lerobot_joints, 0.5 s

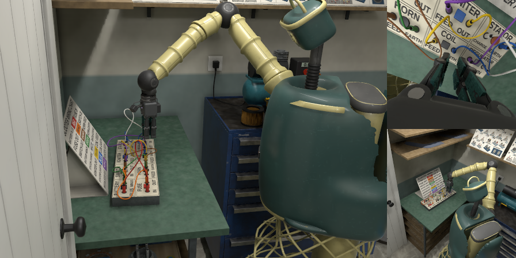R joints 138 28 38 112 -55 -58 23, 673 -129 137, -1 0 -100, 52 -86 -1, 20. Torso joints 595. Base. Camera 211 1372 813, 16 -91 -38, -98 -19 4
{"j1.pos": 137.6, "j2.pos": 28.4, "j3.pos": 38.2, "j4.pos": 112.4, "j5.pos": -54.6, "j6.pos": -57.8, "j7.pos": 22.8, "grip.pos": 18, "t1.pos": 594.7, "forward.pos": 0.0, "left.pos": 0.0, "turn_left.pos": 0.0}

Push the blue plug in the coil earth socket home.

{"j1.pos": 137.3, "j2.pos": 28.3, "j3.pos": 37.8, "j4.pos": 112.7, "j5.pos": -55.1, "j6.pos": -56.5, "j7.pos": 23.4, "grip.pos": 18, "t1.pos": 594.7, "forward.pos": 0.0, "left.pos": 0.0, "turn_left.pos": 0.0}
